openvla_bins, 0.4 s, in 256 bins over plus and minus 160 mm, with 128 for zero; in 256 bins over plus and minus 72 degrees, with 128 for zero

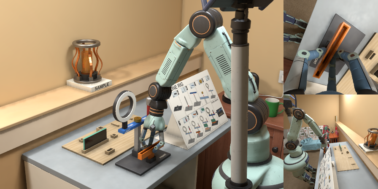R 36 230 1666, -15 97 19, -79 -24 57, 12, tips 0 -21 145, 5 9 141, -5 9 141. Base. Camera 1719, 1 -94 -34

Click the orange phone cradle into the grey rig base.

128 135 130 128 128 128 49 128 128 128 128 128 128 128 128 128 128 128 128
